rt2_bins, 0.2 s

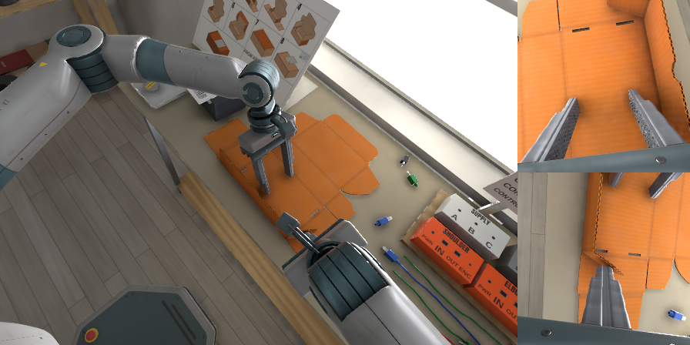R 589 -100 62, 34 22 -91, 94 -9 33, 0. L 658 55 19, -2 -43 -90, -100 5 0, 71. Base. Camera 389 -88 601, 37 29 -88, 74 -67 9

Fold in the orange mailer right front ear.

0 129 142 131 129 128 128 255 128 128 128 128 128 128 113 128 128 128
